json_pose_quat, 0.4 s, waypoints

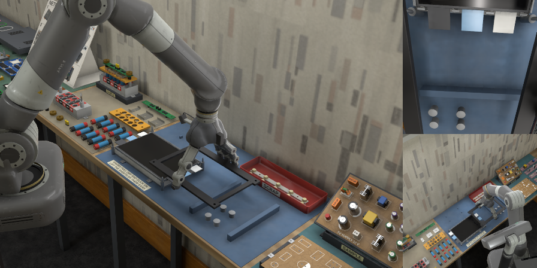R 556 72 79, -1 1 -100, 88 47 0, 152, tips 0 -103 169, 30 101 171, 0 101 171, -30 102 171. Base. Camera 222 -1080 899, 23 83 -50, 97 -25 3
{"arm": {"position": [0.556, 0.072, 0.079], "rotation": [0.005, -0.513, -0.858, -0.001], "gripper": 0.152, "thumb": [0.000, -0.103, 0.169], "index": [0.030, 0.101, 0.171], "middle": [0.000, 0.101, 0.171], "ring": [-0.030, 0.102, 0.171]}, "base": [0.000, 0.000, 0.000]}

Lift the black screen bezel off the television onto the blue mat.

{"arm": {"position": [0.599, -0.010, 0.071], "rotation": [0.003, -0.514, -0.858, 0.000], "thumb": [0.000, -0.089, 0.176], "index": [0.030, 0.095, 0.174], "middle": [0.000, 0.094, 0.174], "ring": [-0.030, 0.096, 0.174]}}
